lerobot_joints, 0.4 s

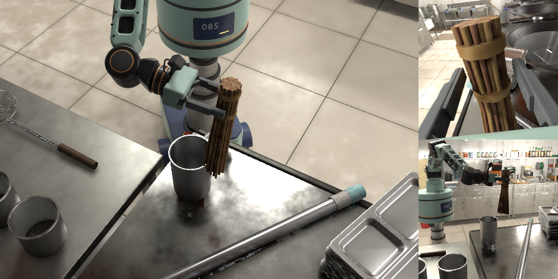R joints 37 61 18 61 72 72 58, 788 -147 1190, 56 82 -14, 83 -55 7, 57. Torso joints 242. Camera 1432 -357 1889, -62 17 -77, 26 97 0
{"j1.pos": 36.9, "j2.pos": 60.9, "j3.pos": 18.4, "j4.pos": 60.7, "j5.pos": 71.9, "j6.pos": 72.3, "j7.pos": 57.8, "grip.pos": 71, "t1.pos": 241.8}

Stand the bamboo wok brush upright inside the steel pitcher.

{"j1.pos": 47.9, "j2.pos": 56.8, "j3.pos": 21.4, "j4.pos": 76.5, "j5.pos": 78.5, "j6.pos": 74.6, "j7.pos": 49.1, "grip.pos": 59, "t1.pos": 241.8}
